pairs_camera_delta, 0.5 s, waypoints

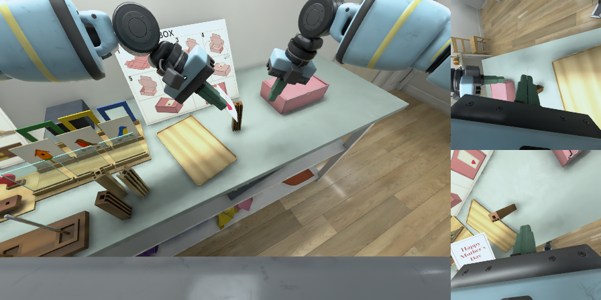R 144 -164 519, -27 53 80, 96 16 21, 0. L -11 -115 418, 69 43 58, -72 45 53, 0. Base. Head 0 53. Camera 1286, 0 -60 -80

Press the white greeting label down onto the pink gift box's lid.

R: position x=+0 y=+0 z=+0 | L: position x=+49 y=+10 z=+19 rotation rx=+0.8 ry=+4.6 rz=-1.1 grip=+1 | base forward=+0 left=+0 turn_left=+0.0
